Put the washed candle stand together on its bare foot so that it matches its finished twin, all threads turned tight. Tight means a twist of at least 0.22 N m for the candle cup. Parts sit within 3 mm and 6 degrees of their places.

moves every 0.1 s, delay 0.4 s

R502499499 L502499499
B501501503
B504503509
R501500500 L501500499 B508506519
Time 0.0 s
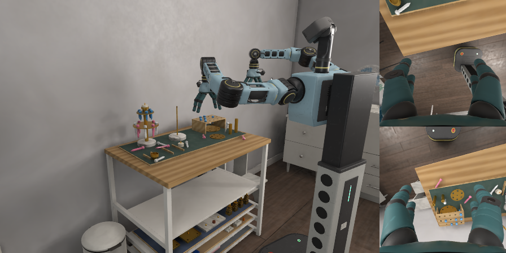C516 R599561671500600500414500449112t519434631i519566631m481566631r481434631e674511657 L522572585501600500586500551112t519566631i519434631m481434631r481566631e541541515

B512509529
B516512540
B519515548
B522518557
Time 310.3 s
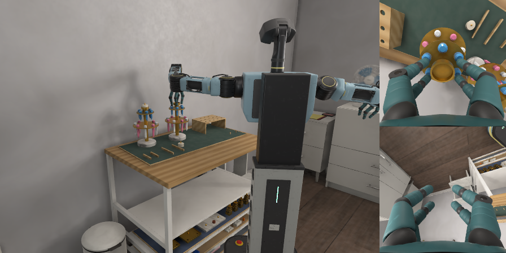C516 R768596648485591539407500463034t518475631i519525631m481525631r481475631e731554565 L478585690500600500485500401049t519533631i519467631m481468631r481533631e485542615

L500500498500424500500
L500500499500424500500
L500500499500424500500e501499500
L500499499501424500500
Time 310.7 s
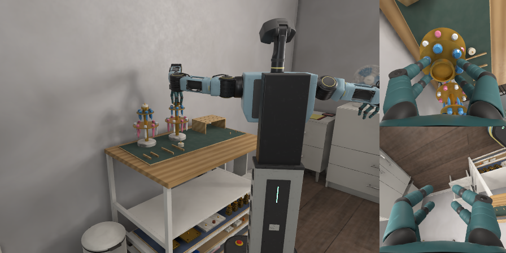C516 R768596648485591539407500463034t518475631i519525631m481525631r481475631e731554565 L478585690500600500553500415049t519533631i519467631m481468631r481533631e485542615

L500499499501424500500
L500499498501424500500
L499500498500424500500
L499500499500424500500t500494501i500506500m500505501r500494501
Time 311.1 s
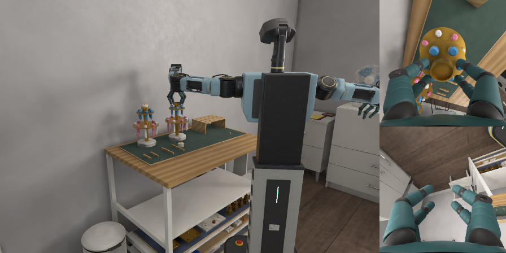C516 R768596648485591539407500463034t518475631i519525631m481525631r481475631e731553565 L478585691500600500598500480049t519533631i519467631m481468631r481533631e485542615

L500500499500424500500t500498500i500504499m500503500r500497500e501498501
Re500502501 L500500499501428500500t500490498i500516496m500515497r500485497
L500499499501447500500t500495500i500505500m500505500r500495500
L500500499500469500500i500504500m500504500r500496500
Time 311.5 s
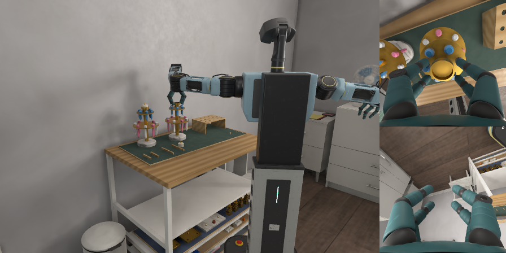C516 R768597648485591539407500463034t518475631i519525631m481525631r481475631e731553565 L478585690500600500575500566044t519530631i519469631m481470631r481530631e485543615

L500499499i500501501m500501501r500499501
Lt500490497i500517495m500516495r500483495
Lt500484494i500526490m500525490r500474490
Li500524491m500522492r500477491
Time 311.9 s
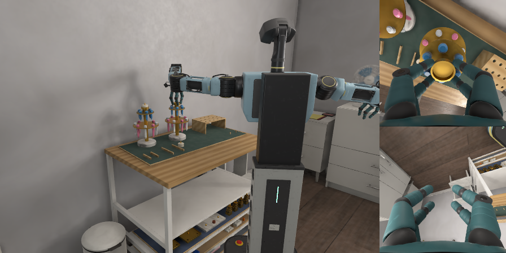C516 R768596648485591539407500463034t518475631i519525631m481525631r481475631e731554565 L478585690500600500531500595033t519525631i519476631m481476630r481524630e485543615

L500499499500504500500t500489496i500520492m500518493r500481492
L500499499500523500500t500491497i500519493m500516494r500482493e501497500
L500499499500544500500
L500499499500562500500i500518493m500515495r500483494
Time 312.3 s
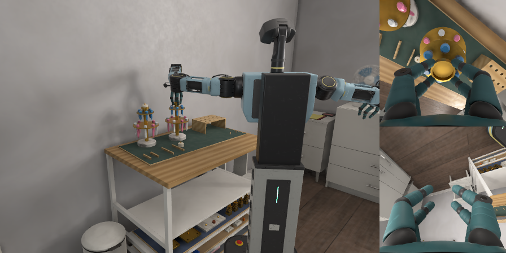C516 R768596648485591539407500463034t518475631i519525631m481525631r481475631e731554565 L478585690500600500528500596027t519522630i519479630m481480630r481521630e485543615

L500499499500571500500t499490497i500521492m500518494r500480493
L500499499500575500500t499488496i500523490m500520492r500478491
L500499499500576500500t499486496i500525489m500523491r500475490
L500499499500576500500t499487496m500522491r500476490
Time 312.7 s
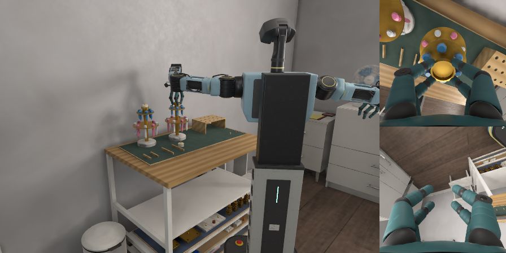C516 R768596648485591539407500463034t518475631i519525631m481525631r481475631e731554565 L478585690500600499559501581027t520522630i519479630m481480630r481521630e485542615

Re500499500 L501499499500576500500e500497500
L501499499500576500500t499488496i500523490m500521492r500477491
L501499499500576499500
L501499499500576499500
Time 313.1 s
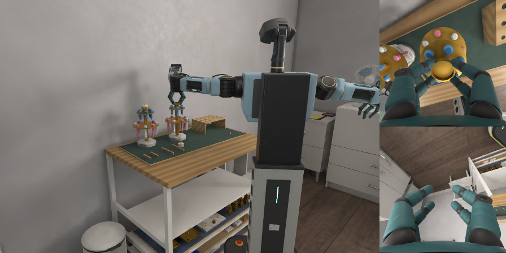C516 R768596648485591539407500463034t518475631i519525631m481525631r481475631e731554565 L478585690499600500600501504027t519522630i519479630m481480630r481521630e485543615

L501499498499576500500
L501499498500576500500t499489496i500522491m500520492r500479491
L501499498500576500500
L501499498500576500500
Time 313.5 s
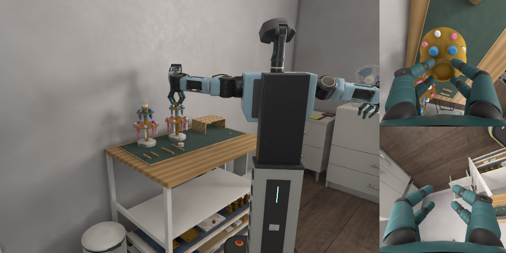C516 R768596648485591539407500463034t518475631i519525631m481525631r481475631e731554565 L478585691500600500578500437027t519522630i519479630m481480630r481521630e485542615

L501499498499576500500e501498501
Re500501501 L501499498499576500500i501524490m501521492r501477491
L501499498499576500500e502497502
L501500498499576500500
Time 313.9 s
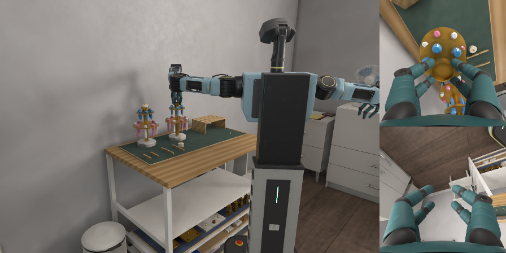C516 R768596649485591539407500463034t518475631i519525631m481525631r481475631e731554565 L478585691500600500508500400027t519522630i519479630m481480630r481521630e484543615

L501499498500576500500
L500499498500576500500
L500499498500576500500
L500500498500576501500t499487496i501524489m501521492r501477490
